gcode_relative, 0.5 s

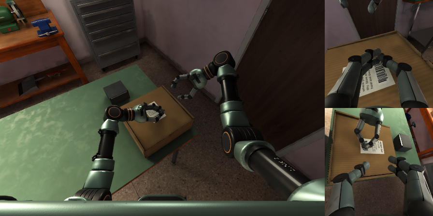R 598 -73 210, -6 75 -66, 79 45 43, 42, tips 0 -30 145, 12 29 147, -12 29 147. L 532 8 126, 34 -85 -40, -94 -30 -16, 0, tips 0 6 145, 12 -3 147, -12 -4 146. Base. Head 0 54. Camera 127 0 732, 58 0 -81, 0 -100 0

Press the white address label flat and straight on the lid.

T1 G91 G1 X-3.7 Y-38.6 Z10.0 A-0.5 B-1.0 C-3.8 S59.7
T1 M100 (thumb) 0.0 -8.4 0.1
T1 M100 (index) 0.0 8.7 0.1
T1 M100 (middle) 0.0 8.5 0.1
T2 G91 G1 X11.9 Y8.3 Z-15.1
